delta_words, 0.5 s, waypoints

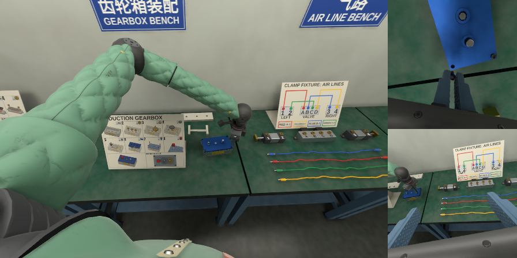R 654 222 107, -17 50 85, 98 -1 20, 110. L 211 669 522, -1 100 0, 35 0 94, 9. Base. Head 16 47. Camera 1594, 0 74 68, 100 1 0

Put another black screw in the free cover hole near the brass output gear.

R right 1 L down 12 away 1 cw 1 close 9 B500500500 E500500
